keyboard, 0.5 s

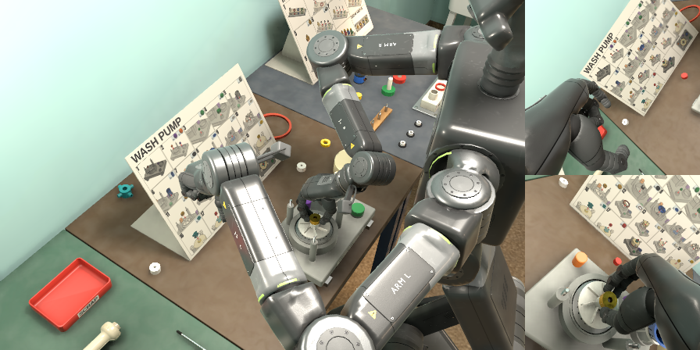R 128 999 818, 0 100 -1, -89 0 45, 19, tips 14 28 124, 23 62 125, 6 62 125, -10 43 56, -22 42 51. L -83 785 675, 0 100 1, 49 1 -87, 41, tips 15 -8 117, 15 -85 118, 6 -43 74, -10 -40 66, -21 -39 59. Base. Camera 1927, 0 72 69, 100 -1 0

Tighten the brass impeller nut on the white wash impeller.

R> d1 f1 w1 e19 z2 thumb -5 -14 3 index 1 7 1 middle 0 5 1
